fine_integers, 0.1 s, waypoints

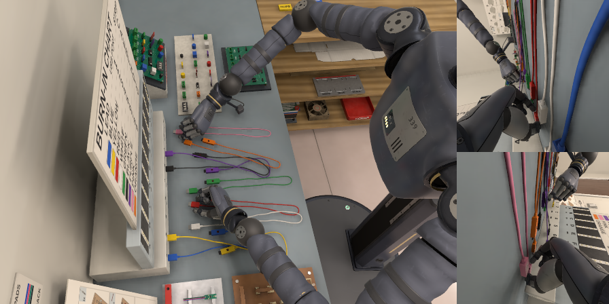R 629 -244 10, 82 -3 -57, 7 100 4, 12, tips 12 28 124, 15 66 125, 6 44 74, -10 40 66, -21 39 59. L 570 19 10, 82 -14 -56, 14 99 -4, 11, tips 12 -28 124, 15 -66 125, 6 -44 74, -10 -40 65, -21 -39 60. Base. Camera 512 449 992, -3 -53 -85, -100 2 2
62875,-24422,967,947,21694,53,1158,1243,2822,12424,1481,6584,12547,622,4377,7413,-967,4005,6612,-2102,3920,5921,56996,1873,963,1296,21673,-1234,1137,1234,-2829,12442,1484,-6556,12540,588,-4377,7402,-965,-4016,6550,-2091,-3868,5965,0,0,0

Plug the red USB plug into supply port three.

62845,-24484,314,804,21809,162,1168,1506,2774,12440,1572,6574,12593,608,4330,7339,-972,4032,6580,-2079,3922,5935,56928,1921,243,1315,21799,-1180,1204,1497,-2821,12464,1516,-6523,12542,667,-4335,7332,-971,-4021,6505,-2062,-3869,5965,-3,0,0
